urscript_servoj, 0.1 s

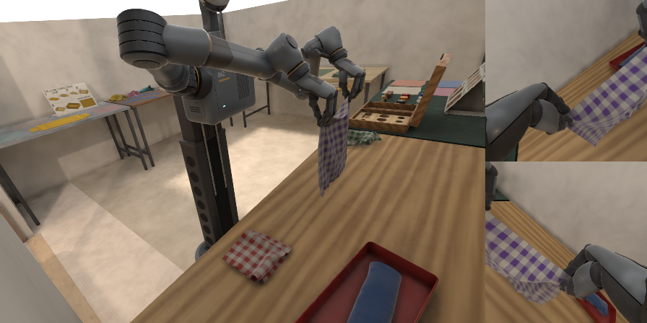R joints 105 73 -95 139 64 -63 92, 492 -48 1130, 0 7 -100, 99 12 1, 0, tips 16 41 123, 24 51 125, 6 50 126, -13 48 121. L joints 24 50 -9 140 49 -102 48, 489 196 1129, -1 -8 -100, -100 9 0, 0, tips 17 -45 123, 24 -54 125, 6 -47 124, -13 -48 121. Torso joints 705. Base. Camera 749 -716 1379, -58 66 -47, 78 61 -11
servoj([1.8355, 1.2818, -1.6551, 2.4321, 1.1154, -1.1067, 1.6133]) # right
rq_move(255) # right
set_thumb([0.016, 0.041, 0.123]) # right
set_index([0.024, 0.051, 0.125]) # right
set_middle([0.006, 0.050, 0.126]) # right
set_ring([-0.013, 0.048, 0.121]) # right
servoj([0.4134, 0.8724, -0.1520, 2.4452, 0.8520, -1.7739, 0.8295]) # left
rq_move(255) # left
set_thumb([0.017, -0.045, 0.123]) # left
set_index([0.024, -0.054, 0.125]) # left
set_middle([0.006, -0.047, 0.124]) # left
set_ring([-0.013, -0.048, 0.121]) # left
set_torso([0.705])
set_base([0.000, 0.000, 0.0000])

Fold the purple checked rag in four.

servoj([1.8356, 1.2815, -1.6554, 2.4321, 1.1144, -1.1064, 1.6119]) # right
rq_move(254) # right
set_thumb([0.020, 0.067, 0.111]) # right
set_index([0.023, 0.034, 0.118]) # right
set_middle([0.006, 0.041, 0.120]) # right
set_ring([-0.012, 0.048, 0.121]) # right
servoj([0.4124, 0.8720, -0.1550, 2.4454, 0.8487, -1.7723, 0.8302]) # left
set_thumb([0.020, -0.070, 0.111]) # left
set_index([0.023, -0.037, 0.117]) # left
set_middle([0.006, -0.040, 0.120]) # left
set_base([0.000, 0.000, 0.0001])
